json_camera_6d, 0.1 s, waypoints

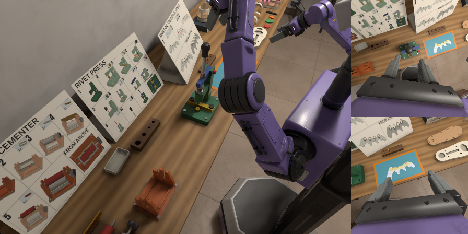R 489 -397 1221, -55 19 82, 59 -60 54, 94. L 135 -310 832, -21 38 90, 83 -42 37, 48. Base. Camera 1649, 0 -66 -75
{"right": {"position": [0.489, -0.397, 1.221], "rotation": [-0.594, -0.774, -0.218, 0.590, -0.604, 0.536], "gripper": 0.094}, "left": {"position": [0.135, -0.310, 0.832], "rotation": [-0.520, -0.824, 0.226, 0.827, -0.420, 0.375], "gripper": 0.048}, "base": [0.000, 0.000, 0.000]}

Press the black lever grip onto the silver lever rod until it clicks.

{"right": {"position": [0.489, -0.397, 1.221], "rotation": [-0.595, -0.774, -0.218, 0.590, -0.604, 0.536], "gripper": 0.094}, "left": {"position": [0.137, -0.314, 0.821], "rotation": [-0.518, -0.825, 0.226, 0.827, -0.416, 0.377], "gripper": 0.048}, "base": [-0.001, 0.000, -0.001]}
